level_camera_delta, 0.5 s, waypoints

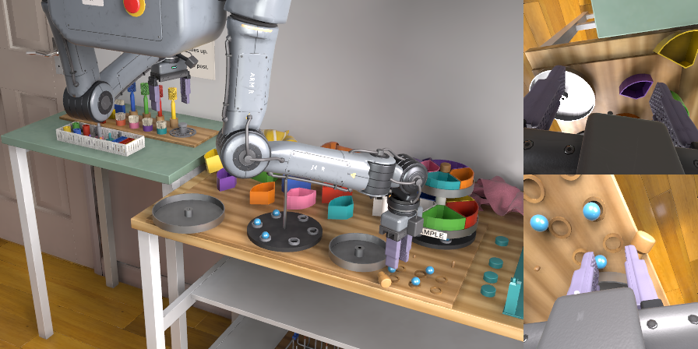R 310 763 1249, 0 100 0, -70 0 -71, 31. L -256 572 1779, 0 100 0, 73 0 69, 94. Base. Camera 830, 0 41 91, 100 -1 0

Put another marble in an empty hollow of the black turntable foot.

R541499478500501500500 B500500500
